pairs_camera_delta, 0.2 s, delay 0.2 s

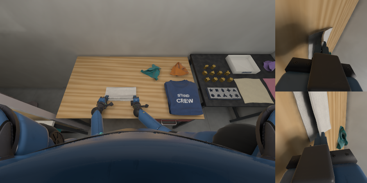R -26 53 989, -14 -45 88, 0 -89 -46, 3. L -283 53 987, 10 -45 89, 0 -89 -45, 7. Base. Head 0 63. Camera 1743, 0 -46 -89

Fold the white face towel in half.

R: position x=+0 y=+11 z=+5 rotation rx=+0.8 ry=+0.0 rz=+0.0 grip=-3 | L: position x=+0 y=+11 z=+5 rotation rx=+1.0 ry=+0.0 rz=+0.0 grip=-2 | base forward=+0 left=+0 turn_left=+0.0
